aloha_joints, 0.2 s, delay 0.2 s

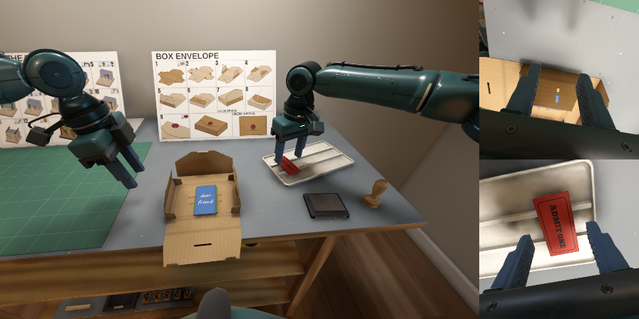R joints 105 36 -103 84 102 -87 26, 527 -191 50, 0 0 -100, -35 94 0, 58. L joints 119 50 -109 106 115 -79 -38, 437 184 97, 0 -20 -98, 100 0 0, 40. Torso joints 252. Base. Head -6 38. Camera 115 -9 372, 78 -8 -62, -10 -99 0
[2.069, 0.873, -1.903, 1.859, 2.007, -1.377, -0.659, 0.37, 1.829, 0.627, -1.801, 1.466, 1.785, -1.514, 0.451, 0.53, 0.252, 0.000, 0.000, 0.000, -0.105, 0.664]

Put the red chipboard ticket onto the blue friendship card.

[2.069, 0.873, -1.903, 1.859, 2.007, -1.377, -0.658, 0.37, 1.784, 0.631, -1.812, 1.478, 1.752, -1.470, 0.469, 0.53, 0.252, 0.000, 0.000, 0.000, -0.104, 0.663]
